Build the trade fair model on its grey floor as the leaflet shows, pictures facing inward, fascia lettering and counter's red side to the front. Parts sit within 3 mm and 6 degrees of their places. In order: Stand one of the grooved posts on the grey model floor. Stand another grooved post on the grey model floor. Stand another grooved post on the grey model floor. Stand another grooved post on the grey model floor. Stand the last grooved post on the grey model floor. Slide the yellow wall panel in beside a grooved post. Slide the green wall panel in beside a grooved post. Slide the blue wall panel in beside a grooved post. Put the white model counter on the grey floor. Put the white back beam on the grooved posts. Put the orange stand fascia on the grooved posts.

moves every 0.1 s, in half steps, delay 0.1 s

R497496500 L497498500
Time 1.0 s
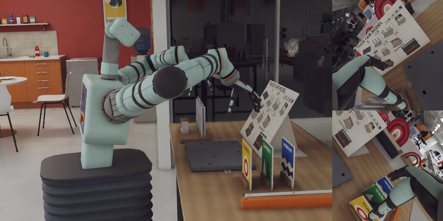C512 R561576608500600500597500525081t513490603i518589604m503590605e498540540 L533579713500600500403500475081t513510603i518411604m503410605e477547773

R503492489500494500500
R513486470500488500500
R521482456500482500500 L497496500
R524482448499478499500
R521484453499480499500
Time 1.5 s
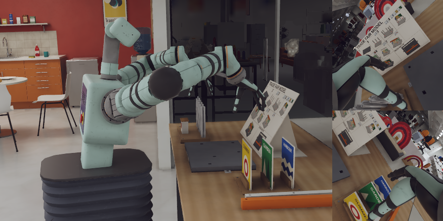C512 R566573599500600500593500537081t513490603i518589604m503590605e493541537 L533579713500600500403500475081t513510603i518411604m503410605e477547773

R514486466501486499500
R507490482500492500500
hold
hold
hold
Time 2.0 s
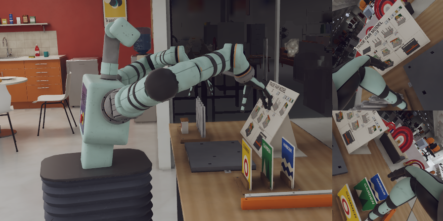C512 R568572594500600500590500544081t513490603i518589604m503590605e492541536 L533579713500600500403500475081t513510603i518411604m503410605e477547773

hold
hold
R496494501
hold
R496494501
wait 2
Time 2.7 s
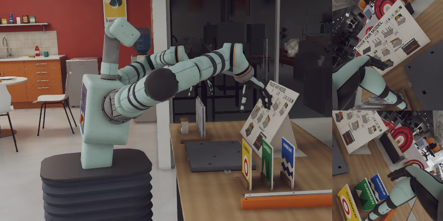C512 R568571594500600500590500544081t513490603i518589604m503590605e492541536 L533579713500600500403500475081t513510603i518411604m503410605e477547773

hold
B495494502
B485482504
B476471507
B471464509
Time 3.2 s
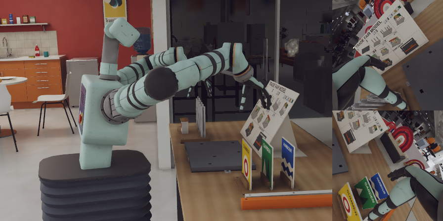C512 R564571587500600499589501545081t513490603i518589604m503590605e489541528 L527579705500600499404500473081t513510603i518411604m503410605e472547765

B470462509
B473467508
B481477506
B492489503
hold
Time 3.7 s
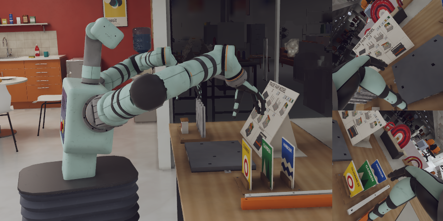C512 R558571572500600501588500547081t513490603i518589604m503590605e486541514 L519578689500600501404500471081t513510603i518411604m503410605e461548750

hold
hold
R492496489501500499500
hold
hold
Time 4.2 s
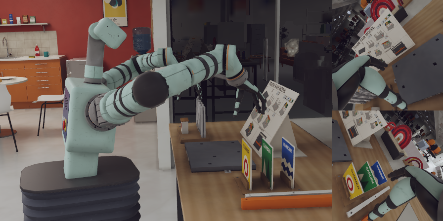C512 R558571573500600500588500547081t513490603i518589604m503590605e485541513 L519578690500600500404500471081t513510603i518411604m503410605e461547749

hold
hold
hold
L506502525500504500500t500498501i500502501m500502500
L515506550500508500500t500493501i500507501m500508500
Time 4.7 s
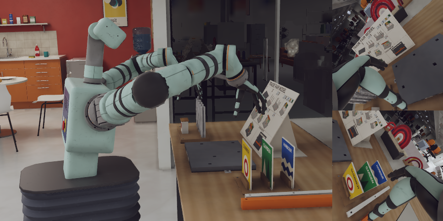C512 R559571574500600500588500547081t513490603i518589604m503590605e485541513 L521579695499600500404499473081t513509604i518412605m503412605e460549750

L523510571500510500500t500489501i500511501m500512500
L528512588500514500500t500488500i500512500m500512500
L531514593500514497500t500488500i500511500m500512500
L532516592500514497500t500489500i500510500m500511500
L531514591501514499500t500489500m500505500
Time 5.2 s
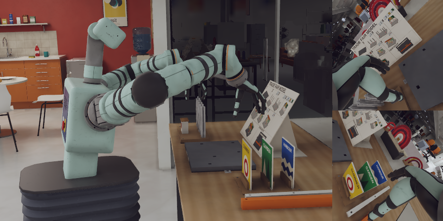C512 R559571574500600500588500547081t513490603i518589604m503590605e485541513 L529583716500600499401500485052t513493605i518429606m503429605e450559758

L530512589501514499500t500498500i500501500
L527512581501512499500t500496500i500502500m500502500
L524510569501510499500t501484498i500511499m500507499
L518508555501508499500t499500500i500501500m500502500
L511504537501506499500t500504500
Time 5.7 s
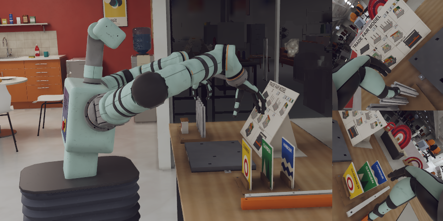C512 R559571574500600500588500547081t513490603i518589604m503590605e485541513 L537587738500600500400500496035t513483604i518436605m504434605e447565760

L504500518i500495500
hold
hold
hold
hold
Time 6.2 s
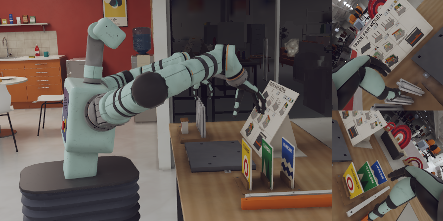C512 R559571574500600500588500547081t513490603i518589604m503590605e485541513 L538587739500600500400500497044t513489604i518432605m503433605e447566760

hold
L497496497
L496494499
hold
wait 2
L497518497499500501500
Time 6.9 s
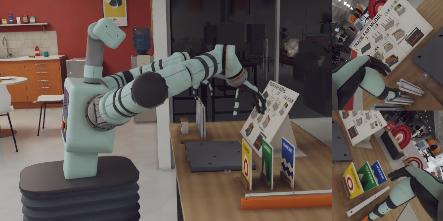C512 R559571574500600500588500547081t513490603i518589604m503590605e485541513 L537587739500600500400500497044t513489604i518432605m503433605e447565760

L499538496
L499552499
L499560499
L497558500
L497552500
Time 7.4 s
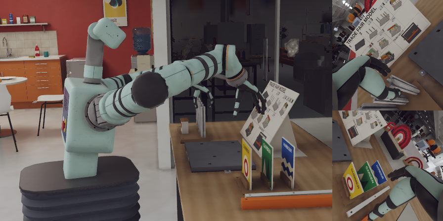C512 R559571574500600500588500547081t513490603i518589604m503590605e485541513 L538600739500600500400500497044t513489604i518432605m503433605e445572760

L497544500
L497534500
L499518499
hold
hold
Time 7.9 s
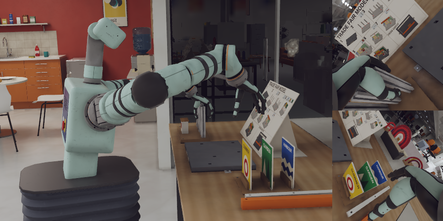C512 R559571574500600500588500547081t513490603i518589604m503590605e485541513 L538610739500600500400500497044t513489604i518432605m503433605e444576760

hold
Lt502485500i500512500m500513500
Lm500512500
Li500512500m500512500
Lt500495500
hold
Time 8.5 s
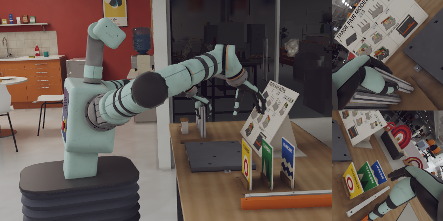C512 R559571574500600500588500547081t513490603i518589604m503590605e485541513 L538610739500600500400500497018t515476605i518445606m503445606e444576760

Lt499496500i500503500m500503499
Lt500494499i500504499m500504498
Lt500492498i500504499
Lt500491498i500505499m500505498
Lt499490496i500504498
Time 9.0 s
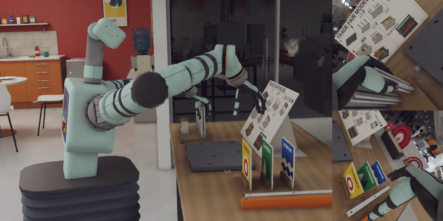C512 R559571574500600500588500547081t513490603i518589604m503590605e485541513 L538610739500600500400500497016t514475605i518446605m503447605e444576760

Lt499489496i499505498
hold
L497492500
L496472499
L499450493
L509450472
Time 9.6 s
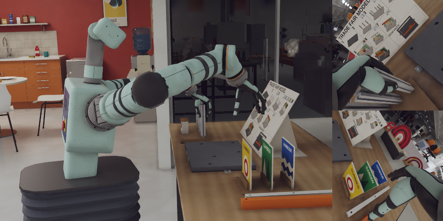C512 R559571574500600500588500547081t513490603i518589604m503590605e485541513 L538605738500600500400500497016t514474604i517446605m503446605e445573760

L517462446
L526480424
L530494408e559514469
L530498402499500499500
L530500402
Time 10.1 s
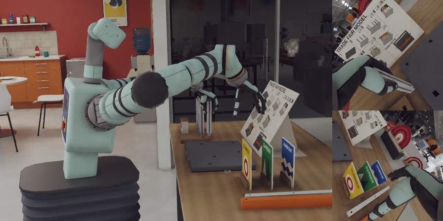C512 R559571574500600500588500547081t513490603i518589604m503590605e485541513 L546601714500600499400500497016t514474604i517446605m503446605e459574753

L530500402
L530500402
L531500404
L531500404
L530498402
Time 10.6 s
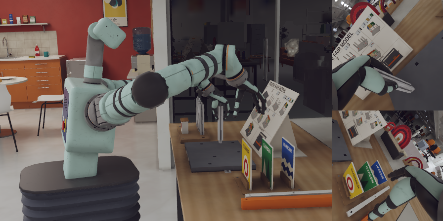C512 R559571574500600500588500547081t513490603i518589604m503590605e485541513 L555602690499600499400499497016t514474604i517446605m503446605e477574738

L531498404
L531500404
L530500405500500497500
L528500404
L530498405
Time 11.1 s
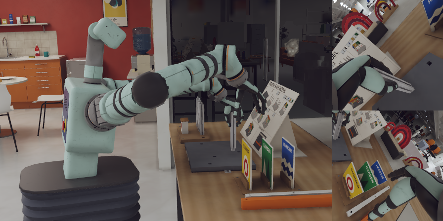C512 R559571574500600500588500547081t513490603i518589604m503590605e485541513 L565603659500600500400500497016t514474604i517446605m503446605e490572716

L528498412
L524498422
L516500442
L510498462
L504496482
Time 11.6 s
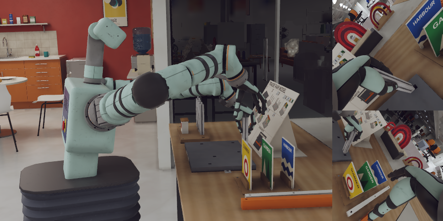C512 R559571573500600500588500547081t513490603i518589604m503590605e485541513 L571603642500600500400500497016t514474604i517446605m503446605e495570696

hold
hold
hold
hold
hold
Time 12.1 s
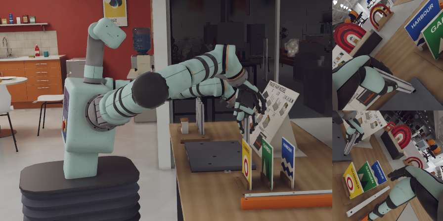C512 R559571574500600500588500547081t513490603i518589604m503590605e485541513 L571603642500600500400500497016t514474604i517446605m503446605e495570695

L497496503
L496496504
hold
hold
hold
L497502500501504499500
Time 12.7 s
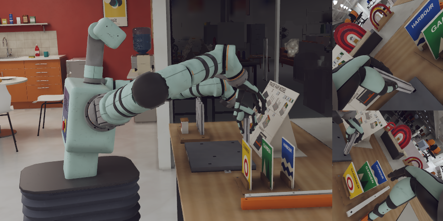C512 R559571574500600500588500547081t513490603i518589604m503590605e485541513 L571603642500600500400500497016t514474604i517446605m503446605e495570695

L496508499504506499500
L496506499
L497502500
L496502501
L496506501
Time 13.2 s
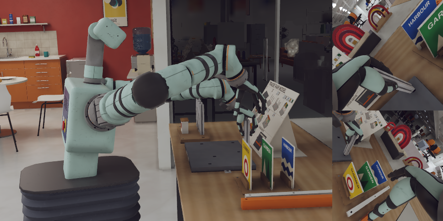C512 R559571574500600500588500547081t513490603i518589604m503590605e485541513 L571606642501600502400501500016t514474604i517446605m503446605e495571695

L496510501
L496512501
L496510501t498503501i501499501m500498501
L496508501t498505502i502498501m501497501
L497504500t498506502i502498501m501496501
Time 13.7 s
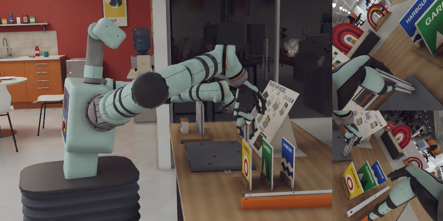C512 R559571574500600500588500547081t513490603i518589604m503590605e485541513 L570609642501600502400501499018t512475605i518445606m503446606e494574695

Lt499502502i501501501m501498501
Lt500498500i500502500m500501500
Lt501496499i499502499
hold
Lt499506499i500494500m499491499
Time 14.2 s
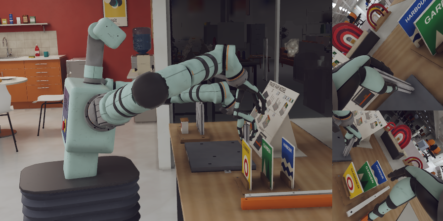C512 R559571574500600500588500547081t513490603i518589604m503590605e485541513 L571610642501600502400501499018t511476605i518446606m504446606e494574695

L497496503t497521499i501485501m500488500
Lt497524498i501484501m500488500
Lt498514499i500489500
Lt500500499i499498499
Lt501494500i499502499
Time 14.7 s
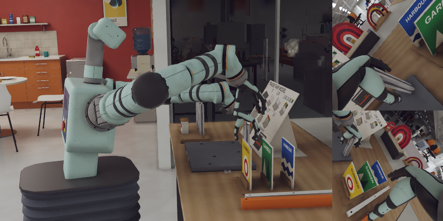C512 R559571574500600500588500547081t513490603i518589604m503590605e485541513 L571610642501600502400501499052t508496604i519430606m504432606e494574695

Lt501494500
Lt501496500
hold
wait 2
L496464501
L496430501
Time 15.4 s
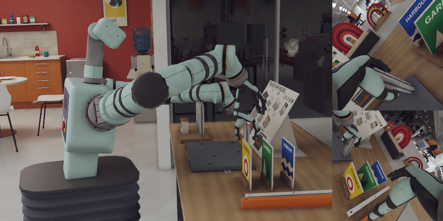C512 R559571574500600500588500547081t513490603i518589604m503590605e485541513 L571609642501600502400501499045t510489604i518432606m504432606e495572695

L496410504
L493402516
L483420545
L474446576
L469474596
